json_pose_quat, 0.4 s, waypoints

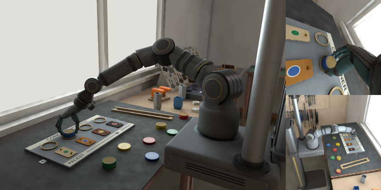R 613 145 37, 0 0 -100, 75 66 0, 42, tips 12 13 104, 18 67 105, 3 67 105. Base. Camera -66 758 453, 46 -84 -28, -87 -49 2
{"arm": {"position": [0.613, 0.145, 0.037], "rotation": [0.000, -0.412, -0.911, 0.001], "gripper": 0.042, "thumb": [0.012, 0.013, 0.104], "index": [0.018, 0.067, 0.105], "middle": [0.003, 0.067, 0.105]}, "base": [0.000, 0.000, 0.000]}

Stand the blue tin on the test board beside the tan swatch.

{"arm": {"position": [0.613, 0.145, 0.034], "gripper": 0.046, "thumb": [0.012, 0.009, 0.105], "index": [0.018, 0.069, 0.105], "middle": [0.003, 0.069, 0.105]}}
